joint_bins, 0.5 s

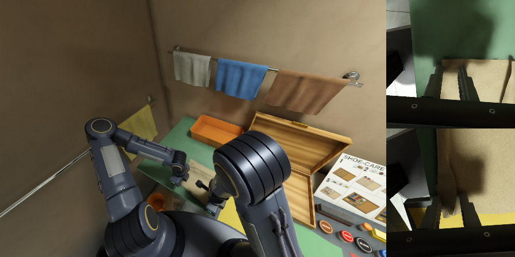R joints -65 54 -28 134 39 13 -69, 248 -25 15, 0 1 -100, 97 -26 0, 28. L joints 39 56 53 132 -88 62 -24, 321 162 15, 0 0 -100, 97 -26 0, 22. Torso joints 579. Base. Head 15 45. Camera 51 22 736, 68 18 -71, 26 -97 0

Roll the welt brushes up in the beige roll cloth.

132 131 131 127 129 125 127 49 128 130 126 127 126 128 128 36 127 128 128 128 128 128
